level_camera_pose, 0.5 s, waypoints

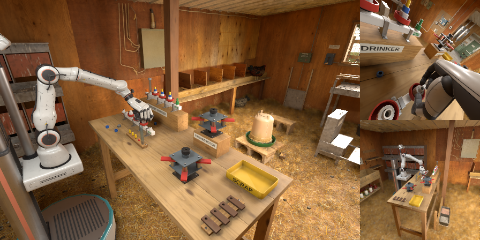R -260 573 1240, 4 100 -1, 95 -4 -30, 17, tips 24 39 155, 24 93 157, 9 62 105, -14 57 93, -31 56 84. Base. Camera 1522, 0 41 91, 100 0 0
R435643560504600499595496470017t500500500i500500500m500500500r500500500l500500500 B500500500

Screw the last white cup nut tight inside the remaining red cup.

R435643560504600499592496461010t500504498i501493498l501499500
